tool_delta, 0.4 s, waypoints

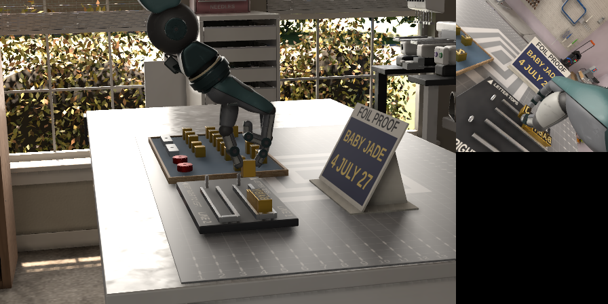R 27 268 1153, 0 100 0, 98 0 19, 6, tips 15 31 124, 16 61 125, 7 45 63. Base. Camera 348, 0 22 98, 100 2 0

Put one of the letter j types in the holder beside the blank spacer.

R501500500500500500494t501513496i502489497m500500500 B484500500
